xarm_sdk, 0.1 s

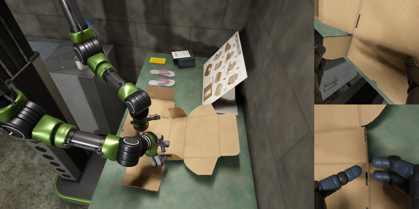R 540 -130 68, 48 13 -87, 5 -99 -12, 15, tips 0 -16 130, 12 16 131, -12 16 130. L 401 26 62, -19 56 -81, 27 -76 -59, 126, tips 0 74 146, 12 -74 146, -12 -74 146. Base. Camera 577 -500 804, -12 65 -75, 99 17 0
right.set_servo_cartesian([540.4, -129.7, 67.7, -172.0, -28.8, -0.8])
right.set_gripper_position(101)
right.move_thumb(0.0, -16.1, 129.5)
right.move_index(11.5, 15.8, 131.2)
right.move_middle(-11.5, 16.0, 130.0)
left.set_servo_cartesian([400.6, 26.2, 62.4, -143.7, -0.2, 19.2])
left.set_gripper_position(850)
left.move_thumb(0.0, 74.5, 146.1)
left.move_index(11.5, -73.8, 146.3)
left.move_middle(-11.5, -74.3, 146.3)
base.move(0.0, 0.0, 0.0)

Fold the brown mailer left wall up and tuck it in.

right.set_servo_cartesian([541.6, -130.2, 67.1, -171.8, -28.8, -0.8])
right.set_gripper_position(144)
right.move_thumb(0.0, -20.0, 129.5)
right.move_index(11.5, 19.2, 131.2)
right.move_middle(-11.5, 19.3, 130.4)
left.set_servo_cartesian([400.4, 26.1, 54.6, -141.8, -0.3, 19.4])
left.move_thumb(0.0, 94.5, 134.6)
left.move_index(11.5, -72.9, 146.3)
left.move_middle(-11.5, -73.7, 146.5)
base.move(0.1, 0.1, 0.0)
